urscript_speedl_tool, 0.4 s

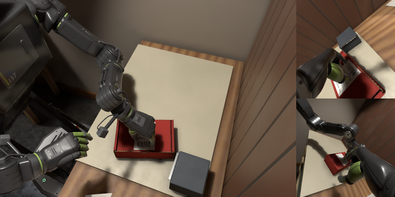R -234 694 316, 26 90 35, 75 -42 51, 40, tips 15 9 124, 15 84 126, 7 44 74, -10 40 66, -21 39 60. L -43 790 379, 0 100 1, -94 0 34, 22, tips 14 -21 125, 15 -72 126, 7 -43 74, -10 -40 66, -22 -39 60. Base. Camera 895, -3 81 58, 100 3 0

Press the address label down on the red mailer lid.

speedl(in_tool([0.000, 0.000, 0.000, 0.00, 0.00, 0.00]), a=5) # right
rq_move(148) # right
set_thumb([0.000, 0.000, 0.000]) # right
set_index([0.000, 0.000, 0.000]) # right
set_middle([0.000, 0.000, 0.000]) # right
set_ring([0.000, 0.000, 0.000]) # right
set_little([0.000, 0.000, 0.000]) # right
speedl(in_tool([0.006, -0.002, 0.014, 0.00, 0.02, 0.00]), a=5) # left
rq_move(198) # left
set_thumb([0.000, 0.000, 0.000]) # left
set_index([0.000, 0.000, 0.000]) # left
set_middle([0.000, 0.000, 0.000]) # left
set_ring([0.000, 0.000, 0.000]) # left
set_little([0.000, 0.000, 0.000]) # left
set_base([0.000, 0.000, 0.000])
